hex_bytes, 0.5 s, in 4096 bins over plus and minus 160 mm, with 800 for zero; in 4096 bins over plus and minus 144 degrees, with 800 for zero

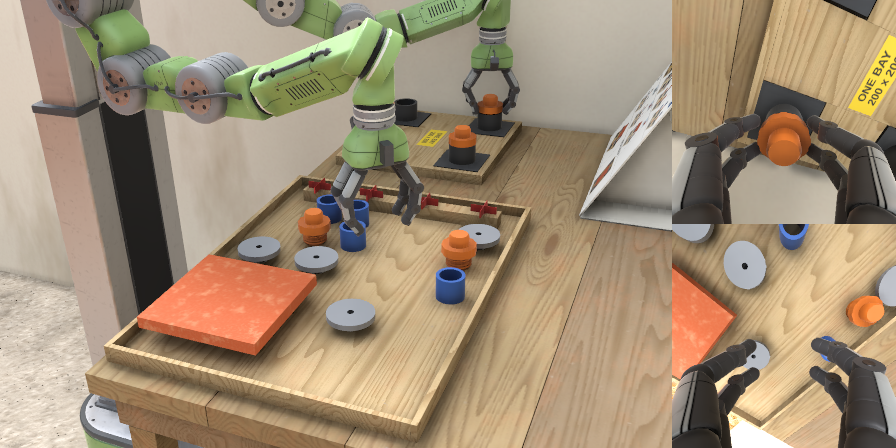R 36 562 1111, 1 100 0, 94 -1 33, 61, tips 19 -38 147, 18 38 147, -18 38 147, -18 -38 147. L 322 640 1800, 0 100 0, -99 0 13, 51, tips 18 33 146, 18 -34 146, -18 -34 146, -18 34 146. Base. Camera 1515, -2 46 89, 100 5 0

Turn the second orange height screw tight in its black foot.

8008008008008008008458008008008008008008008008008008008007FE7FE7FC8008017A9C428027E18018008328018008168018007D9801800800800
